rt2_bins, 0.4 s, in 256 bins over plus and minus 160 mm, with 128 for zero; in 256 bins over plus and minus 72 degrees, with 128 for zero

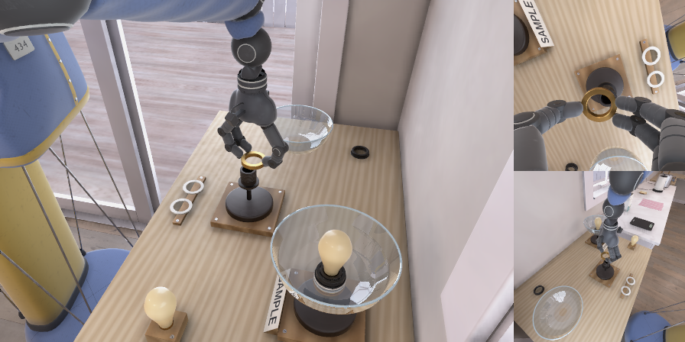R 680 -139 177, 0 0 -100, -83 55 -1, 46, tips 0 -37 161, 15 33 160, -15 31 161. Base. Camera 743 -851 713, -6 78 -63, 100 7 -1

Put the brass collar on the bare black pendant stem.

0 122 129 122 128 128 130 202 128 128 128 128 128 128 128 128 128 128 128 128
